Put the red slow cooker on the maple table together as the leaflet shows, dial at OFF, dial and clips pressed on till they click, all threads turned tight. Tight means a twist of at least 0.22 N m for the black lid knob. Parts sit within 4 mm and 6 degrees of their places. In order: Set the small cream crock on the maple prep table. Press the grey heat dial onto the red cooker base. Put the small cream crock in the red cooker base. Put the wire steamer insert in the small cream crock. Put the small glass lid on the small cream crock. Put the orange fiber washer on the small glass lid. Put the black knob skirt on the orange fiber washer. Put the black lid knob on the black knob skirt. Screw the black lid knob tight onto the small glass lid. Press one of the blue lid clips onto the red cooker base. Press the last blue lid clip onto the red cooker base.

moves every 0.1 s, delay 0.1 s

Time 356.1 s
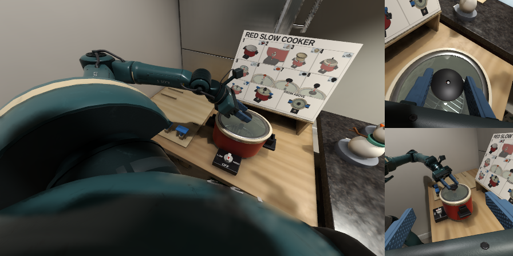C548 R620540280425517563564500576110e611569204 L552581339582557496495500400049e432543346 E550549

hold
hold
hold
hold
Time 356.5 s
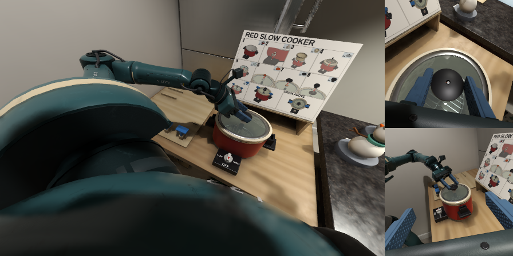C548 R620540280425517563564500576110e611569204 L552581339582557496495500400049e432543346 E550549

hold
hold
hold
hold
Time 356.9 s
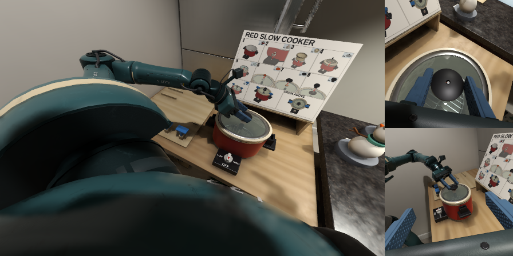C548 R620540280425517563564500576110e611569204 L552581339582557496495500400049e432543346 E550549

hold
hold
hold
hold
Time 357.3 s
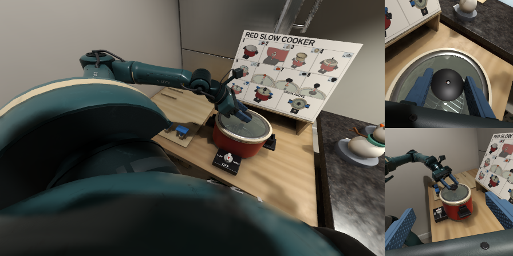C548 R620540280425517563564500576110e611569204 L552581339582557496495500400049e432543346 E550549

hold
hold
L500504500
L500507500500500500515
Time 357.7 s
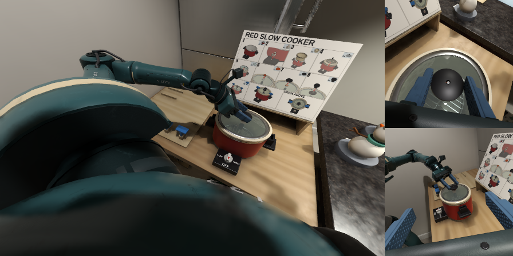C548 R620540280425517563564500576110e611569204 L552581339582557496495500400049e432543346 E550549

L500506500
hold
hold
L500497500500500500496
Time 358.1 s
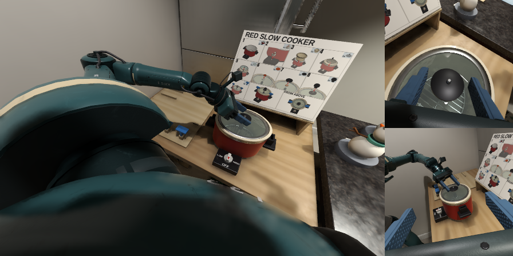C548 R620540280425517563564500576110e611569204 L552583339582557496495500400064e432544346 E550549

L500485500
L497474501500499500500
L479484505499497505500
L460501510498495511500
